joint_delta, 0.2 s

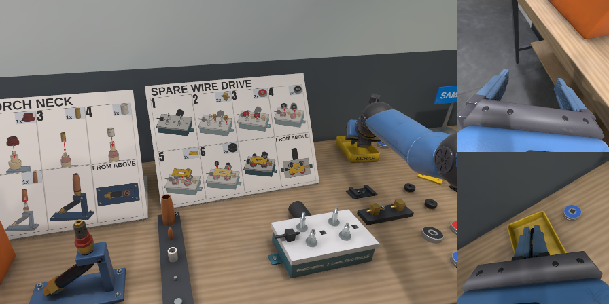R joints 33 47 40 -14 -38 -161, 712 -660 40, 55 -53 -64, -70 -72 0, 8. L joints 10 -26 121 -33 -48 -139, 411 367 -19, 63 53 -57, 64 -77 0, 94. Torso joints 618. Base. Camera 177 168 479, 74 -48 -47, -54 -84 -1

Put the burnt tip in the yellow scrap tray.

R500504471492527512492 L500500500500500500500 B500500500
